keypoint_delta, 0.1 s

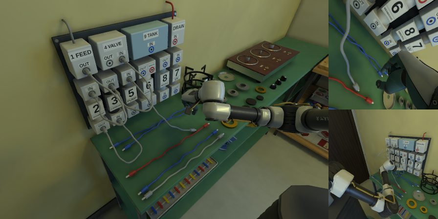R 126 549 606, 18 96 21, -64 -5 77, 12, tips 15 28 125, 15 65 126, 6 44 74, -10 40 66, -21 39 60. Base. Camera 1481, 1 67 74, 100 -1 0

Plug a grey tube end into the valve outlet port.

R518541499514498474521501490t500500499i500500500m500500499r500500499l500500500 B500500500
